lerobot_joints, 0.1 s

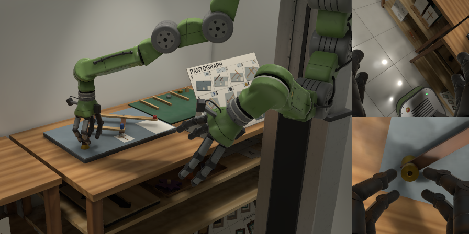R joints 39 11 52 8 24 -85 138, 452 -500 68, 0 0 -100, -88 -47 0, 35, tips 18 -26 146, 18 25 146, -18 24 146, -18 -25 147. L joints 22 -19 56 81 86 -125 100, 523 192 311, 41 -55 -73, -52 -80 31, 126, tips 18 74 147, 18 -74 147, -18 -74 147, -18 74 147. Torso joints 823. Base. Camera 1132 989 809, -54 -75 -38, -82 57 2
{"right_j1.pos": 39.1, "right_j2.pos": 11.3, "right_j3.pos": 52.0, "right_j4.pos": 8.4, "right_j5.pos": 24.4, "right_j6.pos": -84.9, "right_j7.pos": 137.6, "right_grip.pos": 28, "right_thumb_x.pos": 18.0, "right_thumb_y.pos": -25.7, "right_thumb_z.pos": 146.1, "right_index_x.pos": 18.4, "right_index_y.pos": 25.4, "right_index_z.pos": 146.3, "right_middle_x.pos": -18.4, "right_middle_y.pos": 24.4, "right_middle_z.pos": 146.4, "right_ring_x.pos": -18.4, "right_ring_y.pos": -25.0, "right_ring_z.pos": 146.7, "left_j1.pos": 21.5, "left_j2.pos": -18.7, "left_j3.pos": 55.6, "left_j4.pos": 80.5, "left_j5.pos": 85.8, "left_j6.pos": -124.7, "left_j7.pos": 100.1, "left_grip.pos": 100, "left_thumb_x.pos": 18.4, "left_thumb_y.pos": 74.0, "left_thumb_z.pos": 146.6, "left_index_x.pos": 18.4, "left_index_y.pos": -74.1, "left_index_z.pos": 146.5, "left_middle_x.pos": -18.4, "left_middle_y.pos": -74.1, "left_middle_z.pos": 146.5, "left_ring_x.pos": -18.4, "left_ring_y.pos": 74.1, "left_ring_z.pos": 146.5, "t1.pos": 822.7, "forward.pos": 0.0, "left.pos": 0.0, "turn_left.pos": 0.0}

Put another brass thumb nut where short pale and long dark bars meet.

{"right_j1.pos": 39.2, "right_j2.pos": 9.2, "right_j3.pos": 54.8, "right_j4.pos": 10.1, "right_j5.pos": 25.6, "right_j6.pos": -87.9, "right_j7.pos": 138.7, "right_grip.pos": 27, "right_thumb_x.pos": 18.1, "right_thumb_y.pos": -25.5, "right_thumb_z.pos": 146.1, "right_index_x.pos": 18.4, "right_index_y.pos": 25.0, "right_index_z.pos": 146.3, "right_middle_x.pos": -18.4, "right_middle_y.pos": 24.3, "right_middle_z.pos": 146.3, "right_ring_x.pos": -18.4, "right_ring_y.pos": -25.3, "right_ring_z.pos": 146.7, "left_j1.pos": 21.5, "left_j2.pos": -18.8, "left_j3.pos": 55.8, "left_j4.pos": 80.5, "left_j5.pos": 86.0, "left_j6.pos": -124.8, "left_j7.pos": 100.3, "left_grip.pos": 100, "left_thumb_x.pos": 18.4, "left_thumb_y.pos": 74.0, "left_thumb_z.pos": 146.6, "left_index_x.pos": 18.4, "left_index_y.pos": -74.1, "left_index_z.pos": 146.5, "left_middle_x.pos": -18.4, "left_middle_y.pos": -74.1, "left_middle_z.pos": 146.5, "left_ring_x.pos": -18.4, "left_ring_y.pos": 74.1, "left_ring_z.pos": 146.5, "t1.pos": 821.9, "forward.pos": -0.1, "left.pos": 0.0, "turn_left.pos": 0.0}
